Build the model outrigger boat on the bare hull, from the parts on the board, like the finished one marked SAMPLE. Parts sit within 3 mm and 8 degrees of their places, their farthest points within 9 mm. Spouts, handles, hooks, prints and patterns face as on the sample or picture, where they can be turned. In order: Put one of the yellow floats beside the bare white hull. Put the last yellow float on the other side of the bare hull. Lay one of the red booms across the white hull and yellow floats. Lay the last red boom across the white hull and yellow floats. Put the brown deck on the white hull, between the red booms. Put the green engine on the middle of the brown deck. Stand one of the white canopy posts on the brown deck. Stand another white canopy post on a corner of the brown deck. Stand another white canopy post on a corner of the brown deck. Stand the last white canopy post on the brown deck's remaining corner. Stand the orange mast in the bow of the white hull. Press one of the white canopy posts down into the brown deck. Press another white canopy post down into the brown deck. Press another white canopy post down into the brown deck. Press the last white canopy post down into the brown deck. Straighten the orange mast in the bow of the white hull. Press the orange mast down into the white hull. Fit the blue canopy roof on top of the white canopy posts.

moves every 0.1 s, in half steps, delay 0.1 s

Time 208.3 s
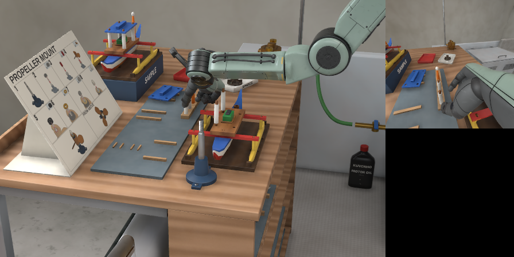C525 R496684695459582540570500572020t519529649i520584650m508552589r487548579e581622621

R486526515502500498500t501506499i501493499m500500498r500500498
R486528515t500502500i500498500m500500501r500500501
R488522510i500497500m500500501r500500501
R493514507t500504499i501495499m500500499r500500499
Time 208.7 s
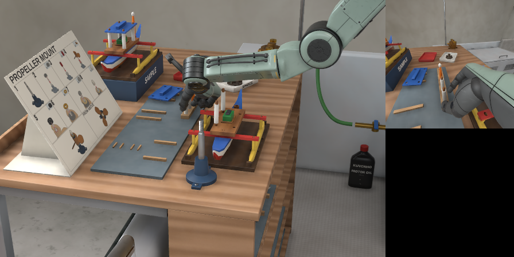C525 R494690697459582541570499572013t520533648i521579650m508552588r487548579e575618623

R497508505t499500500i500499500m500501500r499500500
Ri500502500r500500501
R500502500r500500501
hold
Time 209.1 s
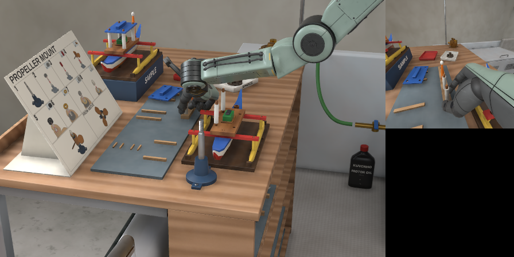C525 R492692699459582540570499572012t519534648i521577650m508553589r486548579e572616624

hold
hold
Rt500504500i500498500
Rt500505500i500496500
Rt500505500
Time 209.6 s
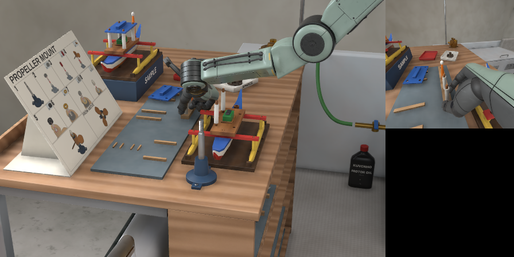C525 R492692699459582540570499572012t519535649i521578650m508553589r487548580e572616624

Rt500504500i500496500
Rt500504500i500496500
R500498500t500504500i500496500
Rt500504500i500496500
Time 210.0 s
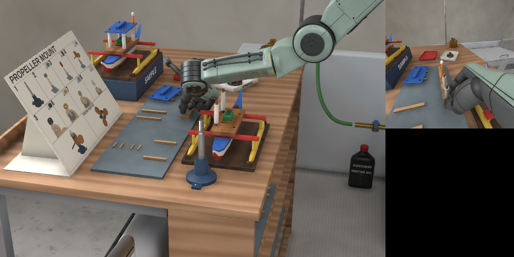C525 R492692699459582540570499572004t519540649i521573650m508553589r487548580e572616624

Rt500504500i500496500
Rt500500499i500499500
Rt501503499i501496499m500499499r500500499
Rt501507497i501493497m500499496r500500496
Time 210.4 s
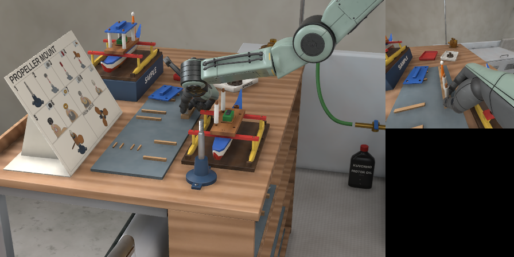C525 R492692698459582540570499572001t519542648i521571650m508553589r487548580e572616624

Rt501509498i501492497
Rt501509498m500500496r500500496
Rm500500496r500500497
Rm500500496r500500497
